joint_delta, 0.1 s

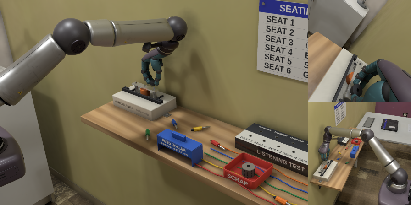R joints 21 59 25 43 15 87 -102, 666 -20 115, 0 0 -100, -6 100 0, 19, tips 15 29 124, 24 63 125, 6 63 125, -10 42 57, -22 41 51. Torso joints 645. Base. Camera -115 -1101 701, 52 72 -45, 79 -61 -8

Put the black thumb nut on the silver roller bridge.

R499504499495499499499485t501513497i499493498m500494498r499501499l500500500 B500500500
